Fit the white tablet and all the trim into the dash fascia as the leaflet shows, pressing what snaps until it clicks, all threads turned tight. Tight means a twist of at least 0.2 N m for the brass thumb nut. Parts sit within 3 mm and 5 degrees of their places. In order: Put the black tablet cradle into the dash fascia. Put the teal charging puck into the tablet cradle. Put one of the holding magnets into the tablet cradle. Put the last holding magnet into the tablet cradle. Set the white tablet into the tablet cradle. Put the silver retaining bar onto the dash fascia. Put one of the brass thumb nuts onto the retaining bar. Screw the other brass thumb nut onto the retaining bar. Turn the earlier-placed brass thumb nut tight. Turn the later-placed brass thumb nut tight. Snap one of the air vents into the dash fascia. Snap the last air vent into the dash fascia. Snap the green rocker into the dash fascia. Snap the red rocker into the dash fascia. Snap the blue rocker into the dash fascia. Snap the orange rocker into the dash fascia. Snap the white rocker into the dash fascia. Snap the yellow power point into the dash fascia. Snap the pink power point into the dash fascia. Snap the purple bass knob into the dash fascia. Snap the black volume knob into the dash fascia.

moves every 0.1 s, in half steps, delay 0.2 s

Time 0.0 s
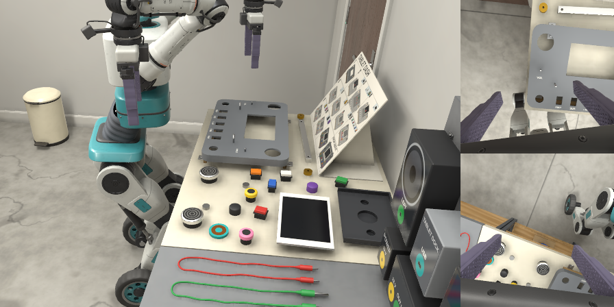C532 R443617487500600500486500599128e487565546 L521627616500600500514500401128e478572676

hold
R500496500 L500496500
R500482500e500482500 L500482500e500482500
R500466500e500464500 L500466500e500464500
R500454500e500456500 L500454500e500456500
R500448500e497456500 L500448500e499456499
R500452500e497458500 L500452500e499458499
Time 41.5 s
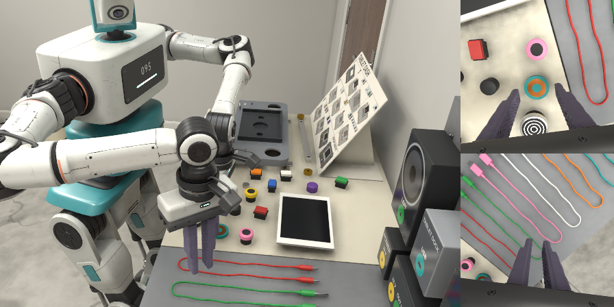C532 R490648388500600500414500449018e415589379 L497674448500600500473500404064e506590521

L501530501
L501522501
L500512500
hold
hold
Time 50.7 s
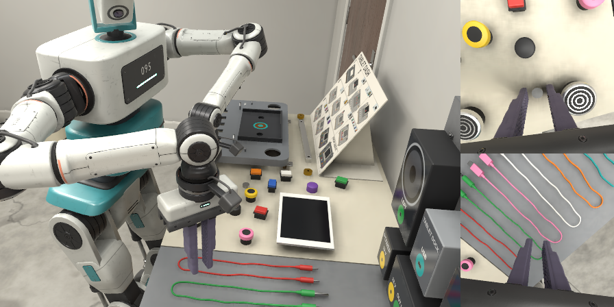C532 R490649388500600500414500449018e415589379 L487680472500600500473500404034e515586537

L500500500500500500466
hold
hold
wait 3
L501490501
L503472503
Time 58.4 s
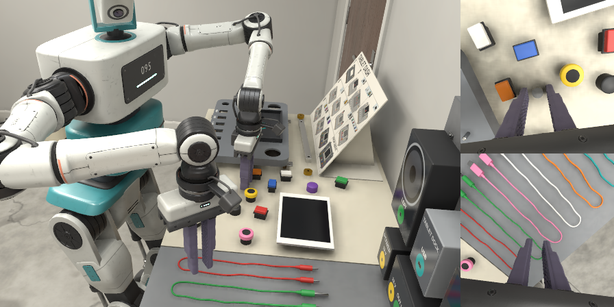C532 R490649388500600500414500449018e415589379 L515680498500600500473500404032e522586568

hold
hold
L500492500
L501474501
L502450511
L506432530500498500500
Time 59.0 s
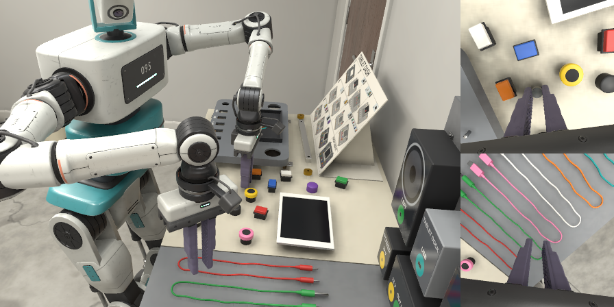C532 R490649388500600500414500449018e415589379 L515677498500600500473500404018e522585569

L509434557501496501500
L514452587501494501500
L519470607501494501500e472488612
L519478616501494501500e462496616
L520480617501494501500e454506613
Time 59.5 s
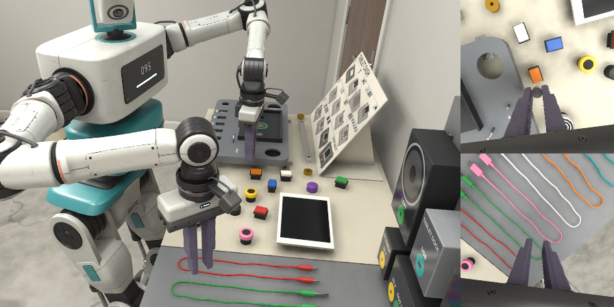C532 R490649388500600500414500449018e415589379 L519663517500600500477500403018e518578590

L520484617503494500500e447512608
L520484617503492500500e440520601
L522482618503492500500e434526593
L522482618503494500500e428534587
L522484618503494500500e427538575
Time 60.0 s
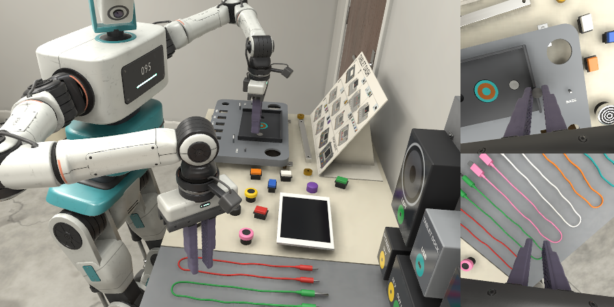C532 R490648388500600500414500449018e415589379 L525658549500600499483499401018e502583621

L520486617501492499500e426538562
L520490614503492500500
L518506597
L513528567503496500500
L508536539
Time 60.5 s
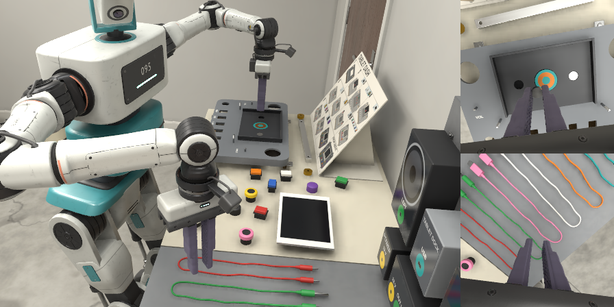C532 R489648388500600500414500449018e415589379 L530655579499600499489499401018e482594637

L505528517
L501516504501500499500
hold
L500502500
hold
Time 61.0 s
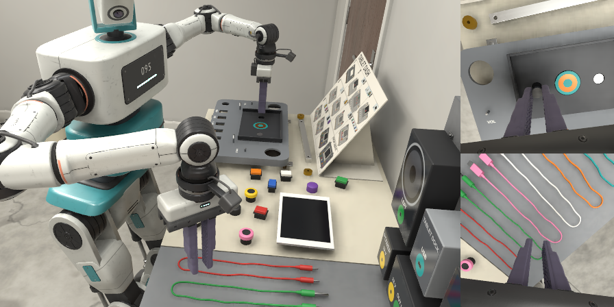C532 R490648388500600500414500449018e415589379 L531661585500600500490500400018e479597639

hold
L501516499
L501530501
L501528501
L500520500
L500510500
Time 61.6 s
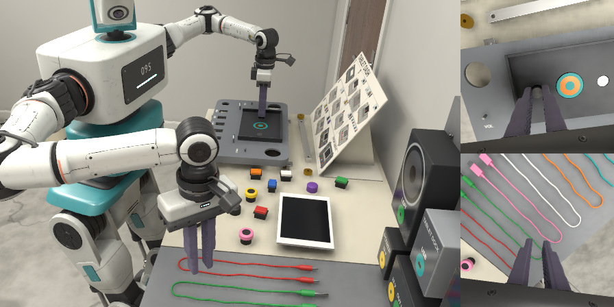C532 R490648388500600500414500449018e415589379 L531666585500600500490500400018e479597639

L500504500
hold
hold
R500500500500500500528 L500500500500500500514
hold
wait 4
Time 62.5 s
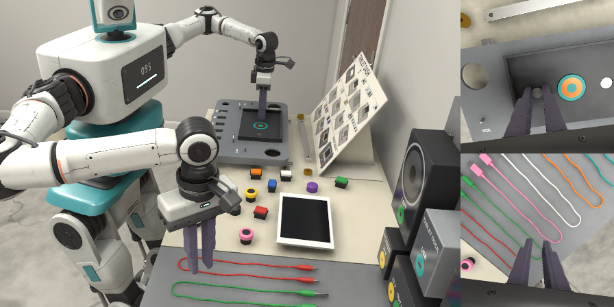C532 R490648388500600500414500449027e415589379 L531668585500600500490500400024e479598639

hold
hold
R507498505501498499500 L500490494499496501500
R519492515503492500500 L502474487499490501500
R541496533507482499500 L509466462497470500500
R566508551511472498500 L518472424493440501500
